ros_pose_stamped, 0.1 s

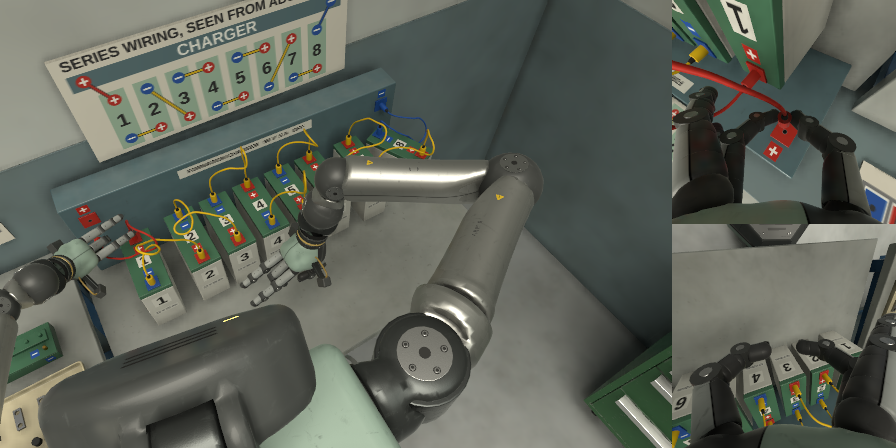R 427 -230 986, 1 32 -95, 0 95 32, 25, tips 0 -23 129, 23 101 131, 0 21 131, -23 102 129. L 752 105 950, 63 -43 -64, 10 87 -49, 9, tips 0 15 144, 23 -80 145, 0 -12 146, -23 -84 143. Base. Camera -35 -39 1918, 48 -31 -82, -51 -86 2
right_pose: {position: {x: 0.4268, y: -0.2296, z: 0.9857}, orientation: {x: -0.001, y: 0.986, z: 0.164, w: 0.007}}
right_gripper: {position: 0.0255}
right_thumb: {thumb_x: 0.0000, thumb_y: -0.0226, thumb_z: 0.1287}
right_index: {index_x: 0.0230, index_y: 0.1006, index_z: 0.1310}
right_middle: {middle_x: 0.0000, middle_y: 0.0206, middle_z: 0.1307}
right_ring: {ring_x: -0.0230, ring_y: 0.1024, ring_z: 0.1293}
left_pose: {position: {x: 0.7524, y: 0.1047, z: 0.9498}, orientation: {x: -0.039, y: 0.906, z: -0.255, w: 0.337}}
left_gripper: {position: 0.0087}
left_thumb: {thumb_x: 0.0000, thumb_y: 0.0148, thumb_z: 0.1442}
left_index: {index_x: 0.0230, index_y: -0.0796, index_z: 0.1446}
left_middle: {middle_x: 0.0000, middle_y: -0.0116, middle_z: 0.1458}
left_ring: {ring_x: -0.0230, ring_y: -0.0836, ring_z: 0.1433}
base: {forward: 0.0000, left: 0.0000, turn_left: 0.000}

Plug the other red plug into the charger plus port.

right_pose: {position: {x: 0.4269, y: -0.2295, z: 0.9857}, orientation: {x: 0.000, y: 0.986, z: 0.164, w: 0.007}}
right_gripper: {position: 0.0258}
right_thumb: {thumb_x: 0.0000, thumb_y: -0.0228, thumb_z: 0.1288}
right_index: {index_x: 0.0230, index_y: 0.1029, index_z: 0.1287}
right_middle: {middle_x: 0.0000, middle_y: 0.0209, middle_z: 0.1300}
right_ring: {ring_x: -0.0230, ring_y: 0.1023, ring_z: 0.1294}
left_pose: {position: {x: 0.7681, y: 0.1066, z: 0.9510}, orientation: {x: -0.032, y: 0.906, z: -0.251, w: 0.339}}
left_gripper: {position: 0.0000}
left_thumb: {thumb_x: 0.0000, thumb_y: -0.0069, thumb_z: 0.1335}
left_index: {index_x: 0.0230, index_y: -0.0793, index_z: 0.1447}
left_middle: {middle_x: 0.0000, middle_y: 0.0191, middle_z: 0.1284}
left_ring: {ring_x: -0.0230, ring_y: -0.0885, ring_z: 0.1397}
base: {forward: 0.0000, left: -0.0001, turn_left: 0.000}
